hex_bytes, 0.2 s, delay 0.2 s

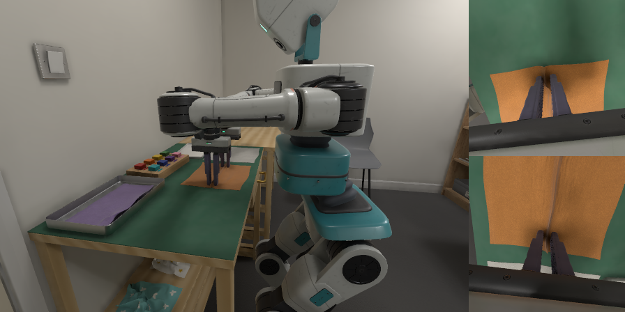R -42 344 950, 0 100 0, -98 0 21, 14. L -81 344 765, 0 100 0, -98 0 21, 14. Base. Camera 357, 0 31 95, 100 1 0

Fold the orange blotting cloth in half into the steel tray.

800800800800800800E3D8027F7809800800800E4B800800800
